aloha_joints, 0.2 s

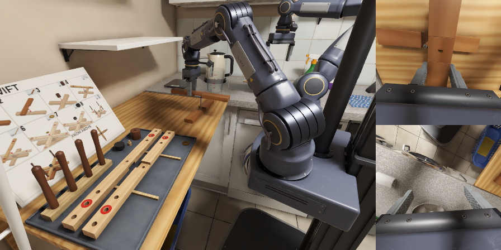R joints -17 -24 -22 107 -29 94 40, 240 -378 256, 0 0 -100, 72 70 0, 110. L joints -36 55 -10 60 -10 75 42, 542 -50 113, 0 0 -100, -16 99 0, 44. Torso joints 530. Base. Camera 30 700 401, 52 -72 -46, -81 -58 -1
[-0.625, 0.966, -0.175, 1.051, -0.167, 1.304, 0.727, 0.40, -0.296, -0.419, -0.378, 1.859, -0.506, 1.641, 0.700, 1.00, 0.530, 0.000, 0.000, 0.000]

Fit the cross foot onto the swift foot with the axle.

[-0.633, 0.993, -0.172, 1.009, -0.162, 1.324, 0.736, 0.31, -0.296, -0.419, -0.379, 1.859, -0.506, 1.641, 0.699, 1.00, 0.530, 0.000, 0.000, 0.000]
